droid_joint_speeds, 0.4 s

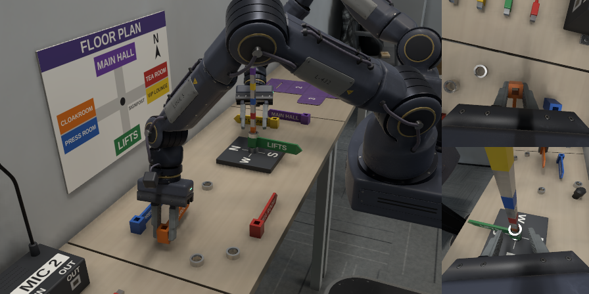R joints 2 55 -5 87 30 59 48, 479 -70 847, -24 67 -71, 94 33 0, 52. L joints 30 49 13 89 -62 50 -60, 487 421 791, -4 25 -97, 99 14 0, 25. Torso joints 518. Base. Camera 17 1063 1381, 41 -80 -44, -90 -44 -4

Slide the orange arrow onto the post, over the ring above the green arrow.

[0.07, -0.46, -0.19, 0.01, -0.24, 0.37, 0.05, 0.53, -0.35, -0.30, 0.03, -0.02, 0.50, 0.55, 0.76, 1.00, 0.000, 0.000, 0.000, 0.000]
